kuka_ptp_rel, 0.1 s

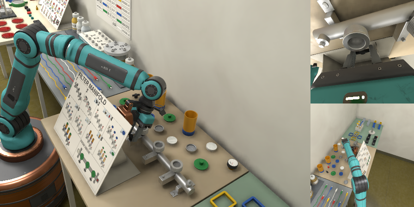R joints 24 22 81 -21 92 127, 716 -383 72, -37 -22 -90, 51 -86 0, 39. Base. Camera 716 -1250 901, 8 79 -61, 100 -6 5

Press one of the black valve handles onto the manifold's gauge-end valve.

PTP_REL {A1 -0.05, A2 -0.06, A3 -0.75, A4 -0.01, A5 0.80, A6 -0.24}
GRIP(28.8)
